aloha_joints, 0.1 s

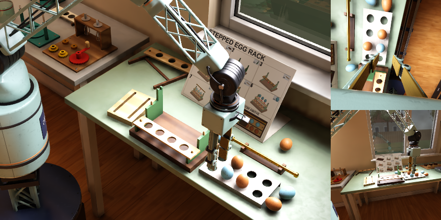R joints 35 44 89 0 48 15, 729 -491 118, -1 1 -100, -77 -64 0, 54. Torso joints 56. Base. Camera 321 -1686 1390, 14 75 -65, 98 -18 1
[0.614, 0.766, 1.547, 0.007, 0.846, 0.260, 0.31, 0.056, 0.000, 0.000, 0.000]

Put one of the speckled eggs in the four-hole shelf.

[0.610, 0.825, 1.425, 0.007, 0.890, 0.258, 0.31, 0.056, 0.000, 0.000, 0.000]
